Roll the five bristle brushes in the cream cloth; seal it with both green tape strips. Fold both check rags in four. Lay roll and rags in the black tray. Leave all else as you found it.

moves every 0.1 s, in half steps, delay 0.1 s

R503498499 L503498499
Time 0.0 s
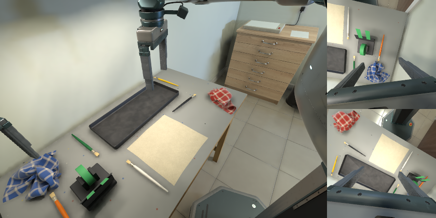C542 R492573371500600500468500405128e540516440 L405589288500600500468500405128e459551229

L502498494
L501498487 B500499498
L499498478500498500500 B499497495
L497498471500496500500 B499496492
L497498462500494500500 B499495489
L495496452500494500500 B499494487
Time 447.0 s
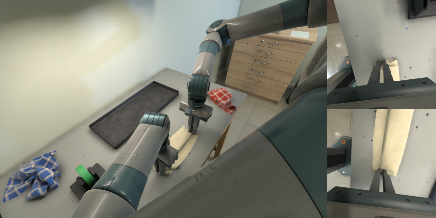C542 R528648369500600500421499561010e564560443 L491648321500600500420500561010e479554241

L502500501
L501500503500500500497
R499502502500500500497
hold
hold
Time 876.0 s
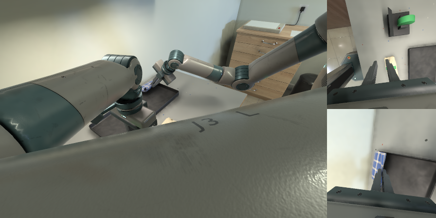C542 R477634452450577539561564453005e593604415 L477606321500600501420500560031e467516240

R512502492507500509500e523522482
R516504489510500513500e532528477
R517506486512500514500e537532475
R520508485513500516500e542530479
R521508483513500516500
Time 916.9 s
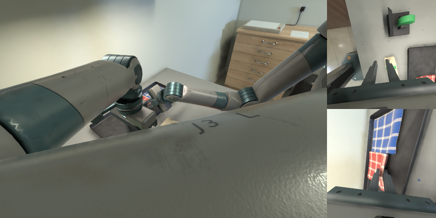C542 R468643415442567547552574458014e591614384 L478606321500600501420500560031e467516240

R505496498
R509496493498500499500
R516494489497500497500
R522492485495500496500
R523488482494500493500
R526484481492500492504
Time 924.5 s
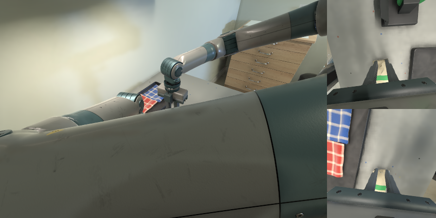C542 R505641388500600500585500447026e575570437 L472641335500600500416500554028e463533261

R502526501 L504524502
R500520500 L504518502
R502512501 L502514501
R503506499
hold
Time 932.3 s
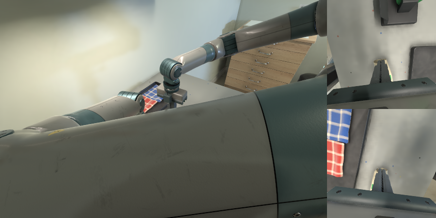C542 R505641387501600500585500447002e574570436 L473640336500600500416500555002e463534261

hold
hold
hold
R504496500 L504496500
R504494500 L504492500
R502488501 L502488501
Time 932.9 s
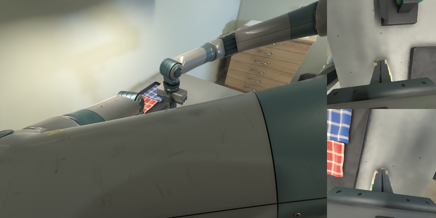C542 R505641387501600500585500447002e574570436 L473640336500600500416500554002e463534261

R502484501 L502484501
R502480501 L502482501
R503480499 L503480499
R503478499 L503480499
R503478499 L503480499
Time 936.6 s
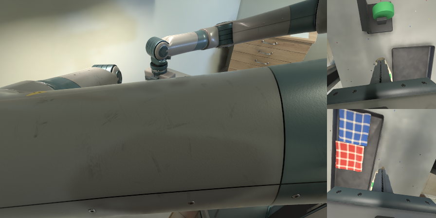C542 R492622393500600499582499443002e566559435 L458622344500600500419500558002e462525265

R477498514 L471498518500504500500e499498528
R476498516499504502500 L471498518
R478502515 L472500519500504500500
R477500514500504500500 L472500519
R477502512 L471500518499504502500
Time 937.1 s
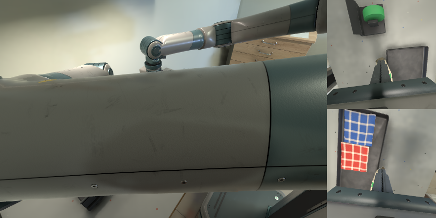C542 R486623396500600500581500441002e564558433 L451622348500600500420500561002e462524269

R477502514502504501500 L471502516
R478504515501504503500 L471504518502504501500
R478506515 L472508519502504501500
R479510513499504502500 L475510518
R482514512 L476514516499504502500
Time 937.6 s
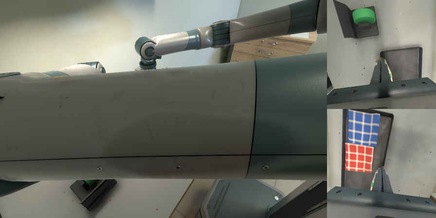C542 R481624399500600500579500439002e561557429 L444624352500600500422500563002e462526274

R483520510 L478518515
R485522509500502500500 L481522514
R488526508 L484526511502502501500
R492526508 L490526509
R496522505 L493520506
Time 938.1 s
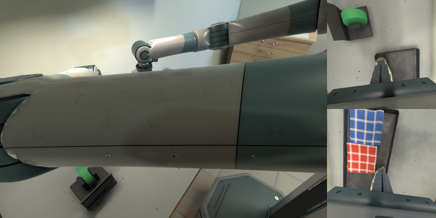C542 R476628401501600499578499437002e558557425 L438628355500600500423500564002e462530279

R498514504 L498512504
R502506501 L501506503
L502500501
hold
hold
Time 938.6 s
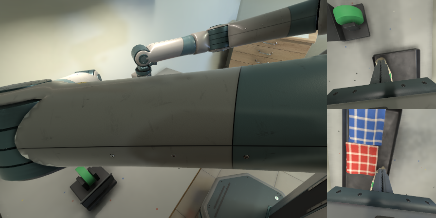C542 R475632402500600500578499437002e558559424 L437632356500600500424500565002e463532280

hold
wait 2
L503496499498500499500
hold
hold
L504496502
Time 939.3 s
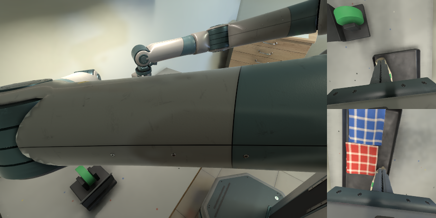C542 R475632402500600500578500437002e558559424 L437632356500600500424501565002e463532281

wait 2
R502498501500502500500 L502498501
R502502501 L502500501
R502506501 L499506502500502500500e503502514
R502510501500502500500 L498510504
R502512501 L498512506
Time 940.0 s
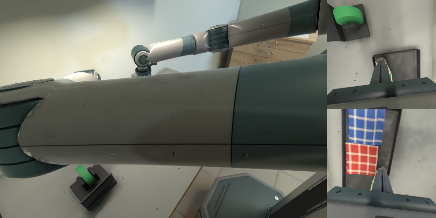C542 R475633402501600500577499436002e558559423 L437632356500600499424501565002e463532281

R501514503501502503500 L498514504501502503500
R502514501501502503500 L498514504501502503500
R502514501 L499514502
R502514501500502500500 L499514502500502500500
R502516501 L499516502
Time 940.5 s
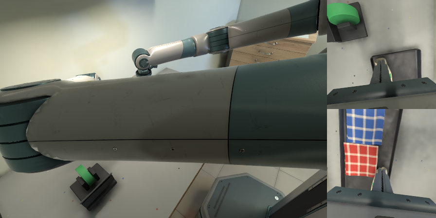C542 R475636402500600500576500435002e558561423 L436636357500600500425500566002e463534283

R502516501500502500500 L501516503500502500500
R503516499 L501516503
R504516500 L502514501
R504516502 L502514501
R504514502 L502514501
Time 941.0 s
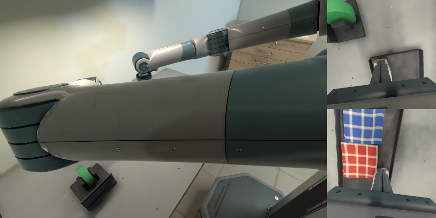C542 R475640402500600500576500435002e558562421 L435640357500600500426500567002e464537285

R502514501 L502514501
R503510499 L503512499
R503508499 L503508499
hold
hold
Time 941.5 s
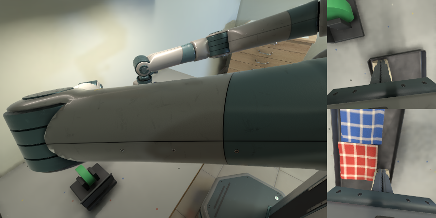C542 R475643402500600500576500435002e558564420 L435643357500600500425500567002e464539285

hold
hold
hold
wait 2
R503498499500500500514 L502496501500500500515
R503496499500500500506e493492495 L502496501500500500506
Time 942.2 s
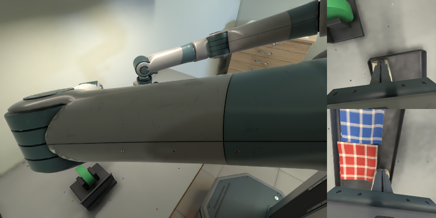C542 R475644402500600500576500435002e558564420 L435643357500600500425500567002e464539285

hold
hold
R504498502
hold
R504498502500500500507 L504498500500500500507
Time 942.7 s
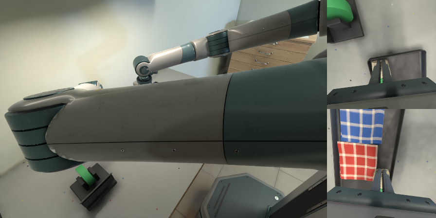C542 R475644402500600500576500435006e557563420 L435643357500600500425500567007e464539286

hold
R503496499
R503496499 L503496499
hold
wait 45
R504498500499500502505 L502498501500500500505
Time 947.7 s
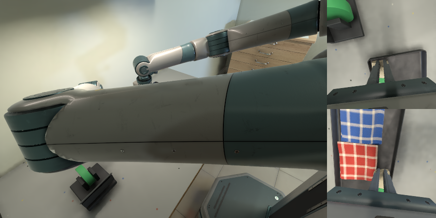C542 R475644402500600500576500435013e557563420 L435643357500600500425500567014e464539285

hold
R504496502
R502496501 L504496500
hold
hold
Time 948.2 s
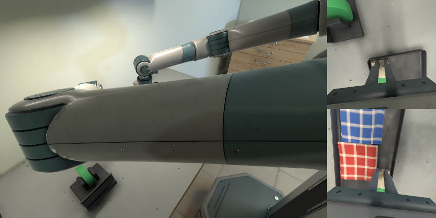C542 R475643402500600500576500435018e558563421 L435643357500600500426500567019e464539286

hold
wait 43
R504498500500500500505 L503498499499500502505
hold
R503498499500500500497
R503498499500502500495 L502496501500500500495
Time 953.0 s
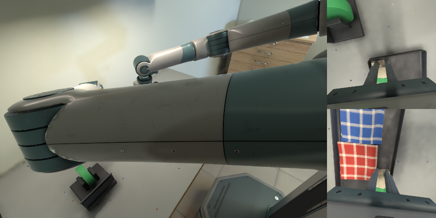C542 R475643402500600500576500435023e558563420 L435643357500600500425500567024e464539286

R503498499500500500490
hold
R504498502500500500510
hold
hold
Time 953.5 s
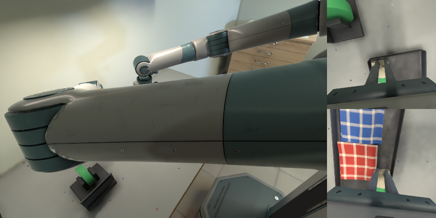C542 R475644402500600500576500434020e557563420 L435643357500600500425500567019e464539286

R503496499
L504496500500500500505
hold
L503496499500500500497
L502498501
hold
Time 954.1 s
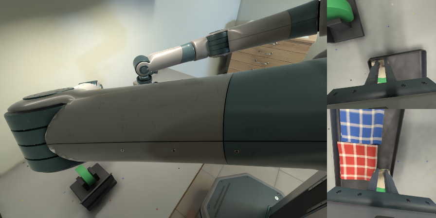C542 R475643402500600500575500434020e557563420 L435643357500600500426500567020e464539286

hold
R504494502 L503492499
R504488502500500500505 L503488499
R506478502 L502478496502500501505
R507470503 L502470496
R509464504 L502462494
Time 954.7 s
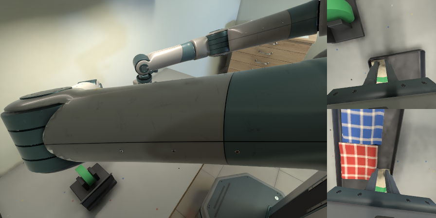C542 R475641403500600500575500434025e558562421 L435641357500600500425500567025e464538285

R509462504 L502460494500502500503
R511460505 L503460493e496476500
R511460505500500500506 L503460493500500500504e496476500
R512460503 L503460493
R512460503500500500506 L504462491500500500503
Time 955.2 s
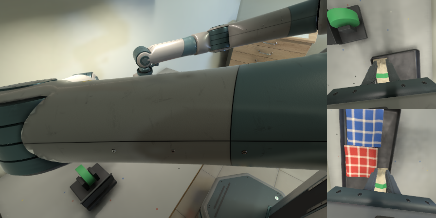C542 R476633403500600500575500434031e559560425 L435633356500600500426500567032e463533282

R512462503 L503460493
R514462504500500500503 L502460490498500499503
R514464502 L504462491
R514464502 L504464491
R512470503 L503470493
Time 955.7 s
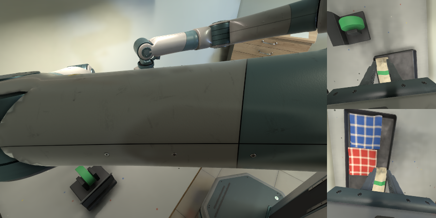C542 R478626404500600500575500434038e560557429 L435625354500600500426500567038e462528278

R510478502 L504480495
L503488497
R504494500500500500505 L503494499500500500505
hold
L502496501500500500497
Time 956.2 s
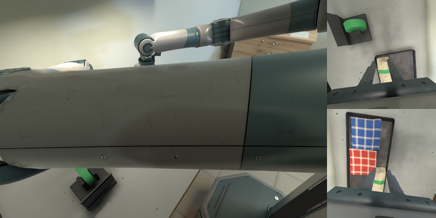C542 R479622404500600500575500434043e561555430 L435622353500600500426500567043e462526277

R503498499500500500497
hold
hold
hold
R513492499500500500504 L511492494499500502504
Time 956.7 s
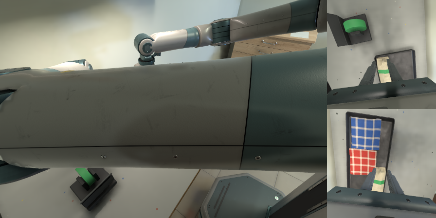C542 R479622404500600500575500434040e561555430 L435622353500600500426500567040e462526277

R527486498500498500515 L523486488499500502515
R550476495 L542474474499498502500
R569466491499498502511e540498548 L556466465500496500511e497476455
R585462489499498502500 L571460457e499472447
R594460490500496500510 L577460453500496500510e500474445
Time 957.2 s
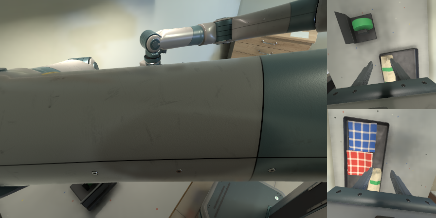C542 R488618403499600500576501435066e565555436 L442618349499600500425500566066e462524271

R598462490e531498533 L580460452e502478444
R600464491499496497509e553502544 L580462452501496498509e503480447
R600468491e555502543 L582466452
R602472492498498499508e557490549 L582468451499496497509
R602472492498498499500e555484545 L584470451498496499500
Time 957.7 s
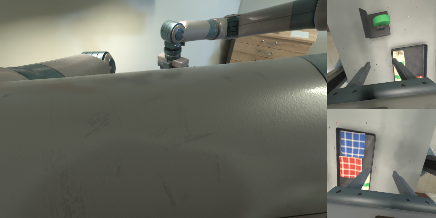C542 R508611401499600501578501437093e578555447 L459610339499600501423499564094e463518258

R603474494499496497508e553474544 L585472449498496499507
R603476492e552478540 L584474451498496499500
R602476492499496497506e553480538 L582474451499496497507
R599480493e551468537 L582476451499496497500
R594482495e550464537 L578478455
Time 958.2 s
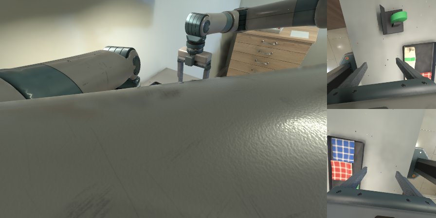C542 R530606400499600500579501439107e590551457 L477605328499600500421499562108e465515248

R576486496499498497500e540470528 L563484464498498499500
R556490496 L545490476498498499500
R531494498 L523494486
R513498499499500497506 L511496494500500500505
R504498500 L505498498500500500500
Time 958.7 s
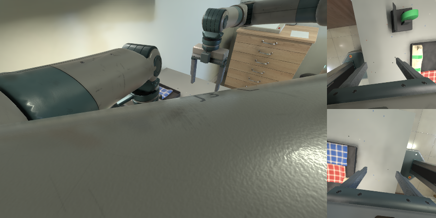C542 R543603400499600500580501440107e598546463 L487602322499600500420500560108e466514243

R503498499500500500497 L503498499500500500497
hold
hold
hold
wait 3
R500500500
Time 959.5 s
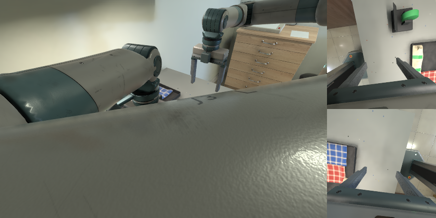C542 R543603400500600500580500440110e598546463 L487602322500600500420500560110e466514242

hold
hold
R503498499 L502500501
hold
hold
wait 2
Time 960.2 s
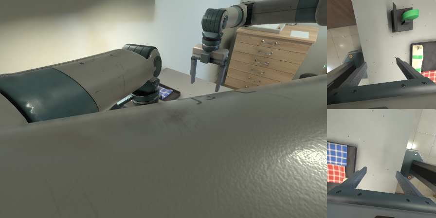C542 R543603400500600500580500440110e598546463 L487602322500600500420500560110e466514243

hold
hold
hold
hold
hold
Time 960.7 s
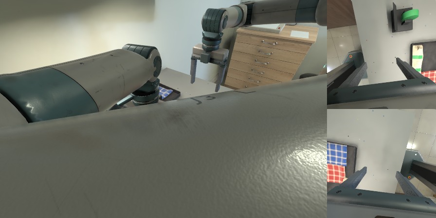C542 R543603400500600500580500440110e598546463 L487602322500600500420500560110e466514243

done
